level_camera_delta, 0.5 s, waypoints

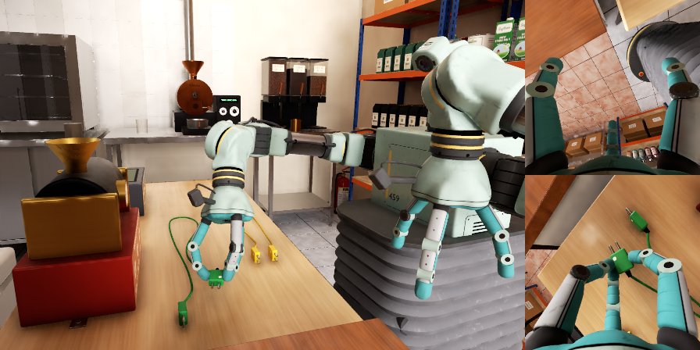R -60 301 563, 1 87 -49, -49 43 76, 14, tips 0 -5 147, 29 17 146, -5 4 147. L 247 223 449, 0 100 0, -36 0 93, 142, tips 0 82 147, 71 -41 147, -71 -41 147. Base. Camera 1209, 0 22 98, 100 -1 0

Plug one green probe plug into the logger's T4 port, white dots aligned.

R407482709496548500498t500516490i482490493m520487485 L500500501 B500500500
